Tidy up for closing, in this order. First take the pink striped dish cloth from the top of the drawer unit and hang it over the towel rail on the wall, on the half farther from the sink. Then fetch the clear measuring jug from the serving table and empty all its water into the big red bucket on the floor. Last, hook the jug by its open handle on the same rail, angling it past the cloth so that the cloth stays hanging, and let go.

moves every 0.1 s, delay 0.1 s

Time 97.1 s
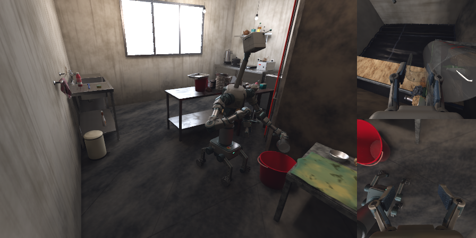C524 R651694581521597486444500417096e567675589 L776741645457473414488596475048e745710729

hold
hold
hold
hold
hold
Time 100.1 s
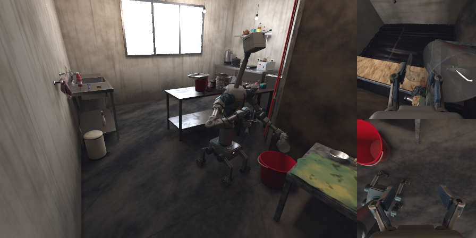C524 R651694581521597486444500417096e567675589 L776741645457473414488596475048e745710729

hold
hold
hold
hold
hold
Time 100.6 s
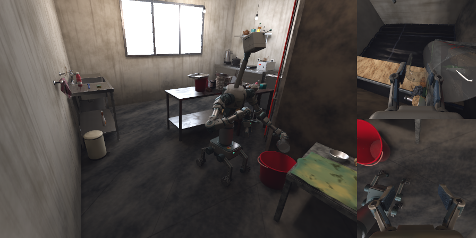C524 R651694581521597486444500417096e567675589 L776741645457473414488596475048e745710729

L497497496503500498500
L495497491507500496500
L493497486511499495500
L490496483513499494500
L489494481515499492500
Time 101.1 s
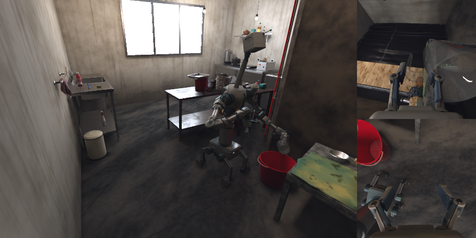C524 R651694581521597486444500417096e567675589 L773741639456489411495599490048e746709736

L489491480516500492500
L490488481517500492500
L490485481517500492500
L490483481516500491500
L490481481516500491500
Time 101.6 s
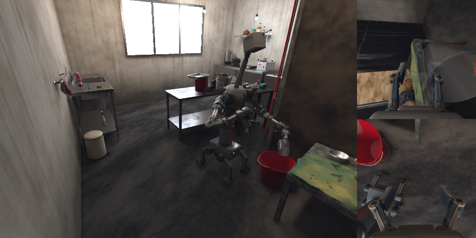C524 R651694581521597486444500417096e567675589 L768736628457524413511597521048e755701743

L490478482517499492500
L488475483517498493500
L485470486517497494500
L483465488517495496500
L480460490517493497500
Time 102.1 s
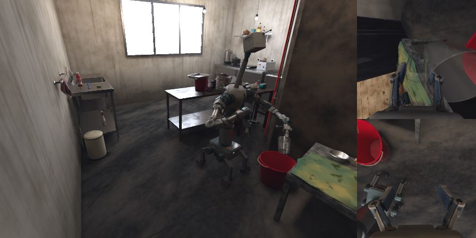C524 R651694581521597485444500417096e567675589 L760721619467558426521581555048e770681739

L478456492516492498500
L476453494515490499500
L475451496514488500500
L475450497513488501500
L475449498513489501500
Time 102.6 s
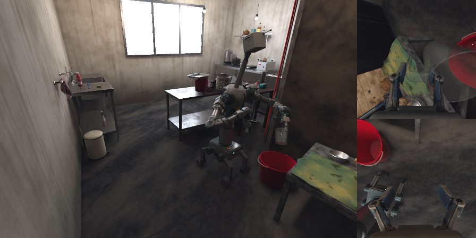C524 R651694581521597486444500417096e567675589 L747696616482577439509563577048e776671727

L474450498514489501500
L473450498514488501500
L473450498514488501500
L473450499513489501500
L473450499514489501500
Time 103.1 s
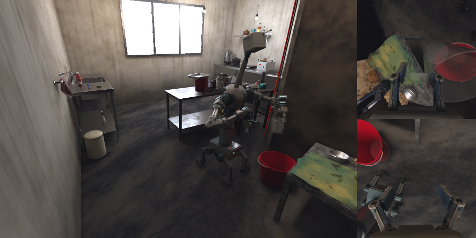C524 R651694581521597486444500417096e567675589 L736673615492589456493544590048e776658701

L473450499514489501500e489449453
L473449499514489501500e489434464
L473449499513489501500e483429469
L474449500513489501500e478431475
Re502502500 L475449500513488501500e472431480
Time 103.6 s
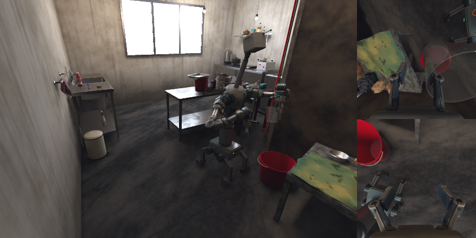C524 R651694581521597486444500417096e567675589 L721644614499598482471517594048e768625683

L476450500513489501500e467434484
L477454500511490500500e465441489
L481463501509492500500e469454494
L487472501506494500500e475469495
L494485502503497501500e487486497
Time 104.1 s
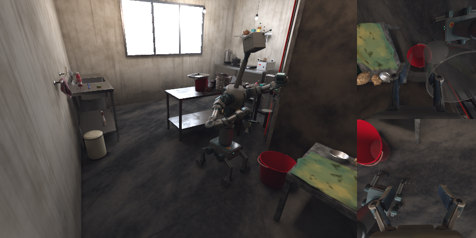C524 R650694581521597486444500417096e567676589 L711626613501600499457501590048e752596678

hold
L501498502
L501498502500500500500
hold
hold
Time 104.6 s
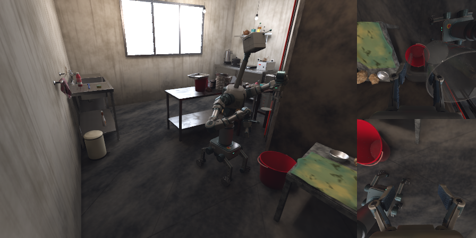C524 R651694581521597486444500417096e567676589 L711625613500600500456501590048e751595678

hold
R500497501 L500497502
R500492501e499493500 L499492502e497496498
R500487501499500499500e499487501 L499486502e495490499
R500482502e499482502 L499481503e494484501
